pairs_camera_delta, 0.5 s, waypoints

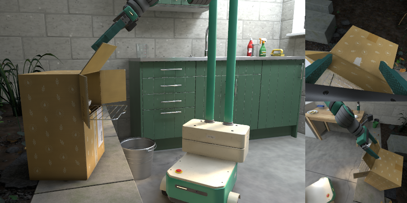R -196 -198 841, -67 73 -12, -34 -16 93, 128. Camera 907, -1 -98 -18

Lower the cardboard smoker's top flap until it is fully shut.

position x=+48 y=+84 z=+16 rotation rx=-1.6 ry=-1.1 rz=+4.9
